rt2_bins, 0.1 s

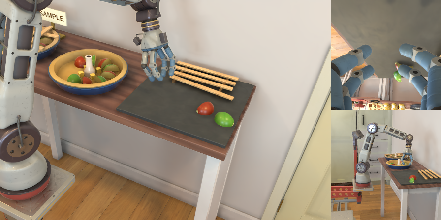R 715 -287 109, -19 -40 -90, 96 -25 -10, 40, tips 18 -28 147, 18 28 146, -18 27 146, -18 -27 146. Base. Camera -177 -669 683, 75 30 -60, 42 -91 7

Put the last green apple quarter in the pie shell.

0 126 109 127 126 127 132 174 128 128 128 128 128 128 128 128 128 128 128 128 128 128 128
